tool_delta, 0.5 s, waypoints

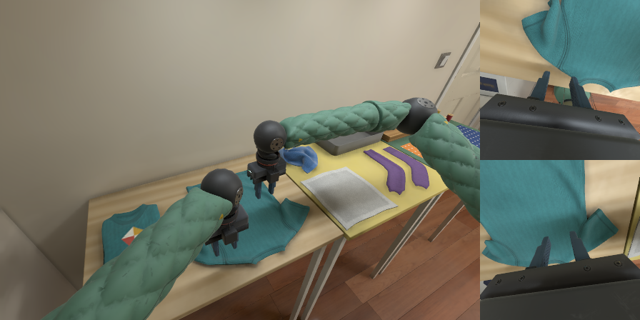R 84 523 528, 1 100 -1, 90 0 43, 38. L -35 539 340, 0 100 0, 90 0 43, 39. Base. Camera 1464, 0 60 80, 100 -1 0

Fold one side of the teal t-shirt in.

R630440495500501500500 L532463485500500500500 B500500500
